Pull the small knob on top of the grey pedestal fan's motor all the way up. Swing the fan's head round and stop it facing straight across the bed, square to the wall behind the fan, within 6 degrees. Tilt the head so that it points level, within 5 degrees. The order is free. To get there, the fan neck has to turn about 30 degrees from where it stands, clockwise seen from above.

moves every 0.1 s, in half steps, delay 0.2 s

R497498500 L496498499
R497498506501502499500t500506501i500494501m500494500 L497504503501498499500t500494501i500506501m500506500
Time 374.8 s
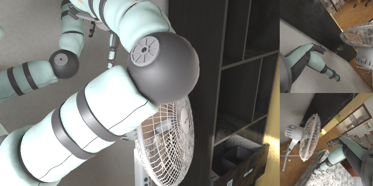C521 R490539407500600500575500566081t513490603i518589604m503590605e505519329 L463533497500600500425500434080t513510603i518411604m503411605e439547442

R499498516504508499500t500511501i500489501m500488500 L500512508500494497500t500489501i500511501m500512500
R503498534506516497500t500511501i500488501m500488500 L505530518501490496500t500489501i500512501m500512500
R506498551508524497500t500512500i500489500m500488500 L509546525503484491500t500488500i500511500m500512500
R508500564510528496500t500505500i500498500m500499500 L513560527504484490500t500489500i500511500m500512500
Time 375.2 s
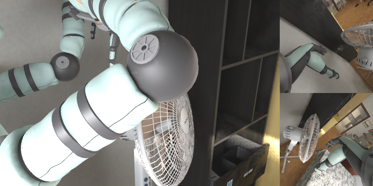C521 R490539410500600502578498562071t513497605i518581606m503582605e505519331 L463535498501600500427501432071t513503605i518419606m503418605e439550443

R511502569511532494500t501519500i500489500m500494500 L516568524505486489500t500499500i500499500m500501500
R511502569514534494500t500503500i500497500m500497500 L519574512504488490500t500488500i500507500m500505500e477604541
R511500569514534494500t500512499i500493499m500494499 L520574500506492491500t500498500i500503500e472598532
R511502569514534494500t500495500i500502500m500499500 L522572488503498491500t500497500i500503500m500505500
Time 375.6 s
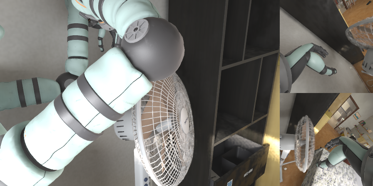C521 R493540424504600508590492543050t513511605i518571606m503574605e502516343 L468549504508600505435509424053t513494605i518427606m503428605e437569453

R511504569514534494500t500495500 L521572481501502493500t500499500i500501500m500502500
R511504569515534493500 L521570476500502492500t501484498i500510499m500505499e476576499
R512506568515534493500 L522568471498504493500t500498500i500502500m500501500e472572500
R514508569514534494500e455504573 L519566466497508494500t500491498i500507499m500504499e470564499
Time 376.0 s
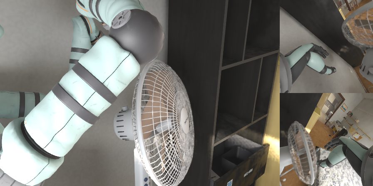C521 R497541440511598516597486518049t513509605i518571606m503572605e496514358 L473566501513599508437515423044t513489605i518432606m504432605e432589456

R514508569514534494500e445502574 L515564462494510494500t499507500i500496500m500499500e472560495
R512508568514532494500e443514576 L513560457493510496500e470554493
R514512566514532494500 L512558453493510496500e470550493
R515516559514530494500 L509552456491508497500e470542493
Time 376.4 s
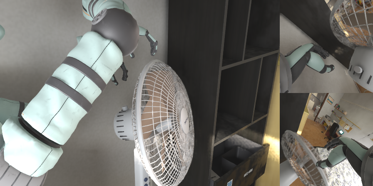C521 R500543456520596521598482490052t513507605i518571606m503572605e486515374 L478581494518598504434515427035t513483604i518436605m504435605e425604455

R514520549511526494500e446540567 L508544460491508497500e476534493
R510518532508520497500e454534550 L504532467491508497500e486526486
R506514517507514496500 L501520476e496518485
R504508504 L501508484497502500500
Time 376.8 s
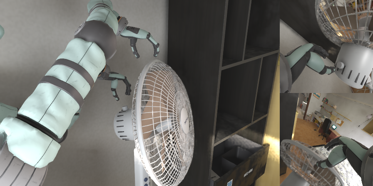C521 R504547468528593524593480468052t513507605i518571606m503572605e474521389 L480593485520598498430513430041t512488604i518433605m504434605e419613454

R503502497501502499500
hold
hold
hold
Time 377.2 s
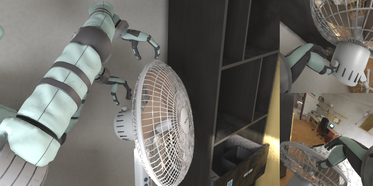C521 R505549470530592524591480463052t513507605i518571606m503572605e470525394 L481595482521598496429512431042t512488604i518433605m504434605e418616452

hold
R499496496
R498494493 L499494496
hold
L499494496
hold
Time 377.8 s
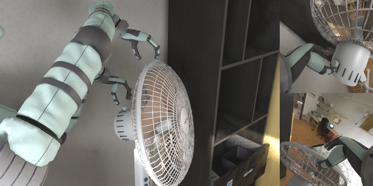C521 R505548470530592524591480463052t513507605i518571606m503572605e470524393 L481595482520598496429512431042t512488604i518433605m504434605e418616452

hold
R503508500 L500508497
R506520503 L503520497t501498500i500503500m500502500e491514489
R507526504 L506528494t501494500m500501500e484518496
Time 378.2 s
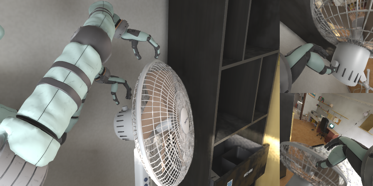C521 R505549470530592524591480463052t513507605i518571606m503572605e471524393 L481595482520598496429512431042t512488604i518433605m504434605e418616452

R509528506t500502500i500499500m500497500 L507530496t500497500i500502500m500501500e482518499
R506522503t500504500m500498500 L504524496t500498500i500502500e486514500
R503514500t501515498i500491499m500495499 L501514496t501487497i500510498m500505499e490510502
R501506499t500501500i500501500m500499500 L500504497t500499500i500502500m500502500e496504501
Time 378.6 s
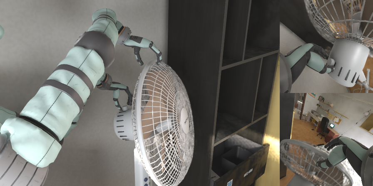C521 R507555472530592524591480463050t513508605i518571606m503571605e472527395 L482601482520598496429512431036t513484604i518436605m504435605e415619451

Rt500511498i500492499m500495499 Lt500497500i500502500
Rt499494500i500502500m500500501 Lt500493499i500504499m500502500
Rt499501500i500498500 L500498497t500500501i500502501m500502501
Rt500502501i500495500 Lt500498501i500503501m500504501
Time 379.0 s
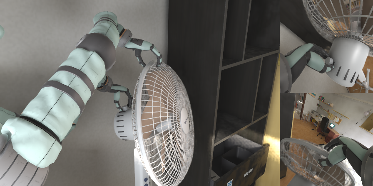C521 R507556472530592524591480463038t513517604i518566605m503568605e473529395 L482603482520598496429512431029t513480604i518440605m504437605e414620452

Rt500504501i500495500 Lt500504501i500502501m500504501
Rt500504500i500495500m500500499 Li500505500m500505500
Rt500504500i500499500 Li500506500m500506500
Rt500505500 Li500506500m500506500
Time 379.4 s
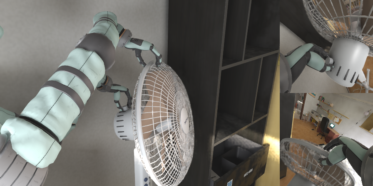C521 R507556472530592524591480463035t513518605i518562605m503569606e473529395 L482603482521598496429512431024t513479605i518444606m504441606e414620452

L499500496i500507500m500506500
Rt500502500 Li500509499m500506500
Rt500506498i500494499m500498500 Li500510499m500506500
Li500508499m500506500
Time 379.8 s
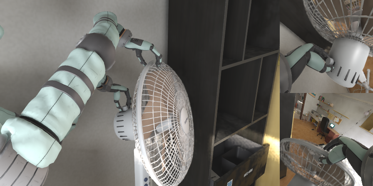C521 R507556472530592524591480463032t513521605i518562605m504569605e473529395 L482602482521598496429512431021t513482605i518447607m504448606e414620452

Ri500493499m500497500 Li500505499m500506500
Lt500497500i500507498m500501499
Lt501482496i499516494m500504497
Ri499495499 Lt503468488i498525488m500508494
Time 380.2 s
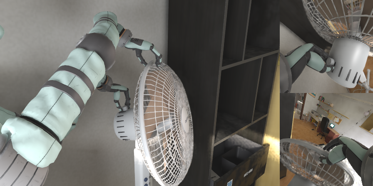C521 R507556472531592524591480463029t513523604i518561605m504568605e472529395 L482602482521598496429512431017t513482605i518450607m504455606e414620452

Lt505461481i497531483m501511493
L500496494m501509495
L499492496t506462481i497533482m501509496
L497486497m501508496
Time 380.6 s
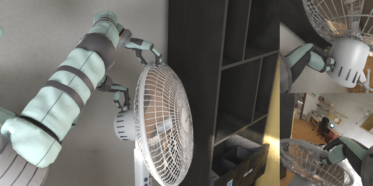C521 R507556472531592524591479463028t513523604i518560605m504567605e472529395 L482602482521598496429512431010t512478604i518451607m503459603e414620452

L497480494
L498480493
L498484493
hold
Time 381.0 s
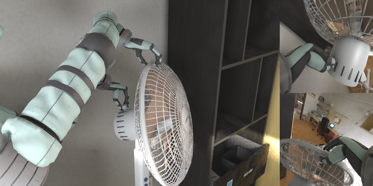C521 R507556472531592524591479463028t513523604i518560605m504568605e473529395 L481601483521598496429512431010t515479605i519452607m506459603e414619453

L501492493
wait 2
L503496491t501478493i498517493m499504498
L504498493t500499500i500501500m500501500
Lt500501500i500499500m500499500
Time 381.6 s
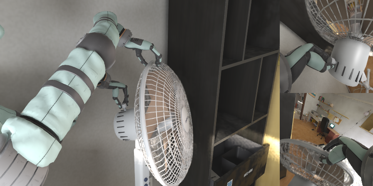C521 R507556472531592524591479464028t513523604i518560605m504567605e473528395 L481600483521598496429512431010t515479605i519452607m506459603e414619454

Rt500503500 Lt500501500i499498500m501498500
L501492493t500501499i499498499m501497500
R500500494501500501500 L498484493i500495500m501495501
R503500491501502501500 L497472494t499504499i500491497m501487501
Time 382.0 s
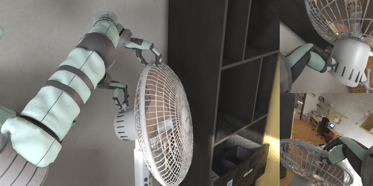C521 R507556472531592524591479463028t513523604i518560605m504567605e473528395 L481600483520598496429512431014t515482605i519451607m506459603e414619454

R508502489501504504500 L497464494t499509500i500480497m499479501e503478525
R517504486503508508500t499505499 L497460497t498511500i500480497m498480500e505474530
R527506481504512510500 L500460497t499505500i499487499m497486500e509472525
R532508475503514511500 L504462496t499499500i499497500m497495500e510472521
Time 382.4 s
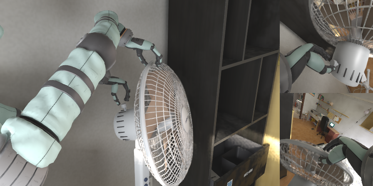C521 R508556471529592525590482461029t514521605i518558605m504566605e473528395 L480594483521598496429512431034t514488604i519440605m507442605e415616457

R536510471504516513500 L508464494e509474517
R533512468506518511500 L506472494t500497500
R528512466506520511500t498508498i500499500 L503480494
R521510464506522511500
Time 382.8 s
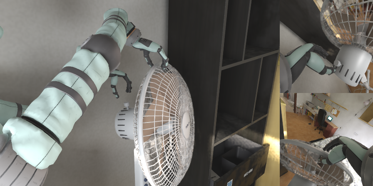C521 R514557467524594525587491451029t514520605i518558605m504566605e476529394 L481587482520598496429512431043t513489604i518433605m504433605e417609463

R518512464504524510500
R514512463506524508500
R509512462506526508500
R505510460506526508500
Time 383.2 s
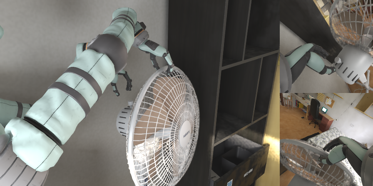C521 R517559461521594526578499437028t514521604i518559605m504566605e480529391 L481585482521598495429512431042t513488604i518433605m503433605e417608464

R499510460504526507500t497506499
R497510466503524506500
R495508470504520504500
R497506477503514503500
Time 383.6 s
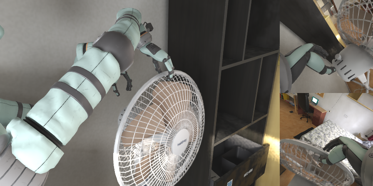C521 R518561454521594526565506424029t514521604i518559605m504566605e483527387 L481586482521598495429512431042t513488604i518433605m503433605e417608464

R497506483500510503500
hold
R501502493500502500500
hold
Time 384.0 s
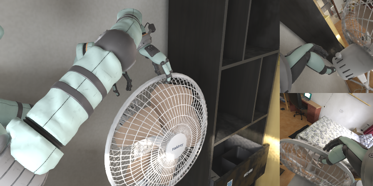C521 R516562451522594525557509418029t514521605i518559605m504566605e485526385 L481585482521598496429512431042t513488604i518433605m503433605e417608464

R501502496
hold
hold
L501496496
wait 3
Rt499503499i500499500
R501500496t500499500i500499500
R500494494i500501500m500501500
R500484494t500498500i500502500m500502500
R498470493t500498500i500503500m500503500
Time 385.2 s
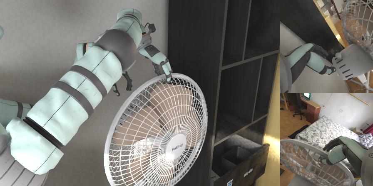C521 R517562451522594525557509418029t514521604i518559605m504566605e485526385 L481585482521598496429512431042t513488604i518433605m503433605e417608464

R496460493t500492500i500507500m500506500
R493456493t499487500i500512500m500511500
R493456493t499486500i500513500m500511500
R497464494i500509500m500506500
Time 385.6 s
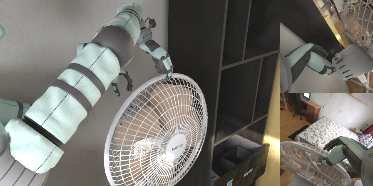C521 R517556450522594525557509418035t514518605i518562605m503569605e482523385 L482585482520598496429512431042t513488604i518433605m503433605e417607464

R499476496t500495500m500501500
R499486496m500497500 L500498497
Rm500496500
hold
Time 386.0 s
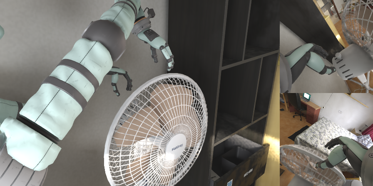C521 R516549449522594525557509418059t513505605i518574605m503578605e479521386 L481585482520598496429512431042t513488604i518433605m503433605e417608464

hold
hold
hold
hold
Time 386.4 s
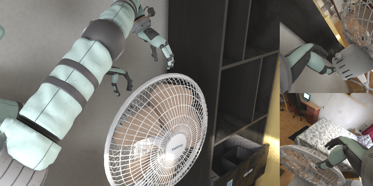C521 R516549449522594525557509418058t513504605i518574605m503575605e478520386 L482585482520598496429512431042t513488604i518433605m503433605e417608464

hold
hold
hold
hold
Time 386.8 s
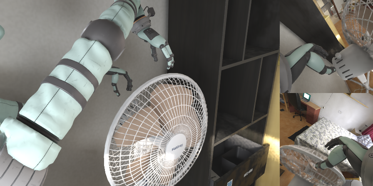C521 R516549449522594525557509418058t513504605i518574605m503575605e478520386 L482585482520598496429512431042t513488604i518433605m503433605e417608464

done
